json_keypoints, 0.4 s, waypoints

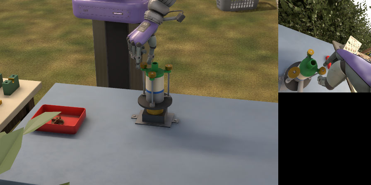R 545 360 1000, 0 0 -100, 88 -48 0, 15, tips 14 23 122, 15 72 123, 6 35 83, -8 30 73, -18 31 66. Base. Camera 1735 777 1561, -83 -30 -47, -33 94 -2
{"arm": {"points": [545.5, 359.8, 1119.7, 529.8, 368.6, 999.8, 560.9, 351.8, 999.6], "thumb": [14.3, 23.1, 122.1], "index": [15.1, 72.3, 123.1], "middle": [6.2, 34.8, 82.7], "ring": [-8.1, 29.6, 72.6], "little": [-17.9, 31.1, 66.0]}, "base": [0.0, 0.0, 0.000]}

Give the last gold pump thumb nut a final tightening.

{"arm": {"points": [545.8, 359.5, 1134.8, 530.3, 368.0, 1014.8, 560.8, 351.6, 1014.7], "thumb": [14.9, 23.8, 122.1], "index": [15.2, 71.3, 123.5], "middle": [6.3, 35.8, 85.5], "ring": [-8.4, 31.1, 77.1], "little": [-17.5, 31.8, 69.8]}, "base": [0.1, -0.2, 0.000]}
